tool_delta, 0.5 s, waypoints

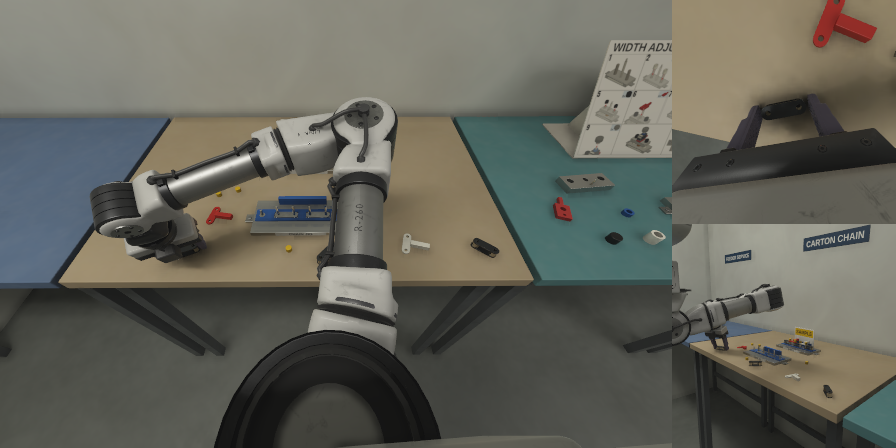R -334 493 321, -14 94 31, 91 0 41, 63. Camera 508, 0 78 62, 100 0 0

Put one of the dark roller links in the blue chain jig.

R505500487500500500483
